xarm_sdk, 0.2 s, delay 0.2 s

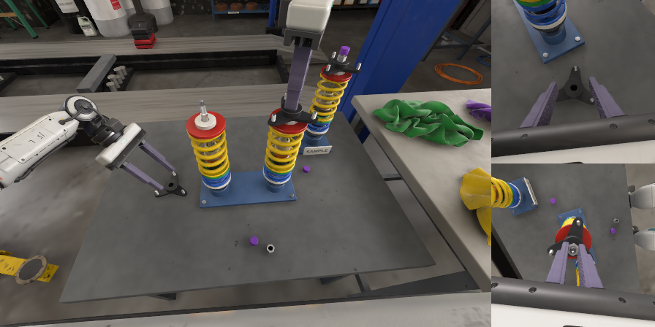R 481 -120 1053, 0 0 -100, -91 41 0, 18. L 497 224 781, -19 -54 -82, -94 33 0, 61. Base. Head -3 52. Camera 145 -5 1284, 61 -4 -79, -6 -100 0
right.set_servo_cartesian([481.0, -120.0, 1053.0, -180.0, 0.0, -114.2])
right.set_gripper_position(121)
left.set_servo_cartesian([497.4, 224.0, 781.2, 179.7, -34.9, -109.3])
left.set_gripper_position(403)
base.move(0.0, 0.0, 0.0)
head.move(-3.5, 52.1)

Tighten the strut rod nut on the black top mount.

right.set_servo_cartesian([481.2, -120.0, 1053.2, -180.0, 0.0, -113.7])
right.set_gripper_position(200)
left.set_servo_cartesian([496.1, 218.1, 763.3, 179.7, -34.9, -109.3])
